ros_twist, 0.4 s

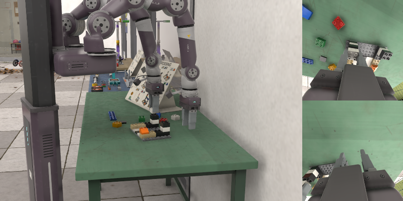R 396 -303 65, -1 0 -100, -14 -99 0, 49. L 346 -95 96, 1 -1 -100, -15 -99 0, 31. Base. Camera -423 -1460 480, 47 85 -22, 88 -48 0

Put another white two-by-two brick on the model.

right_twist: {linear: {x: -0.002, y: 0.000, z: 0.000}, angular: {x: 0.00, y: 0.00, z: 0.00}}
right_gripper: {position: 0.049}
left_twist: {linear: {x: 0.002, y: -0.001, z: -0.020}, angular: {x: 0.00, y: 0.00, z: 0.00}}
left_gripper: {position: 0.001}
cmd_vel: {linear: {x: 0.000, y: 0.000}, angular: {z: 0.000}}
